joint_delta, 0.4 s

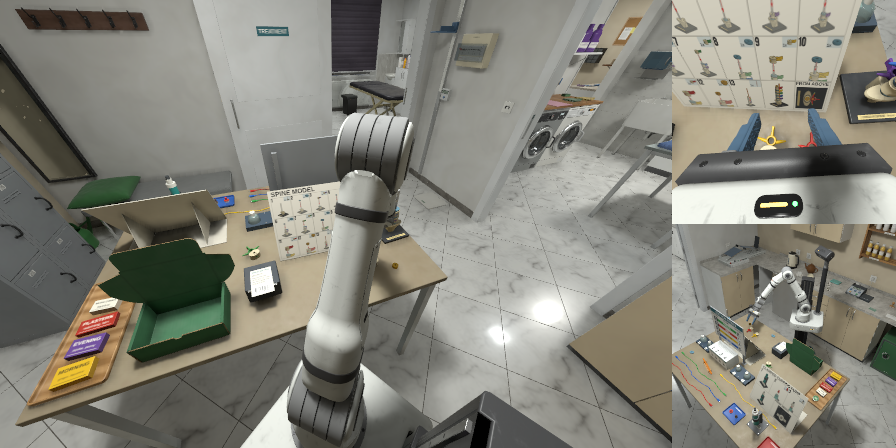R joints 72 24 120 84 27 61, 325 -498 177, 58 -32 -75, -48 -88 1, 64. Torso joints 501. Base. Head -52 39. Camera -24 83 743, 47 -61 -63, -79 -61 0

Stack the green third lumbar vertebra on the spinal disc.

R408431614632475398500 B500500500 E499500
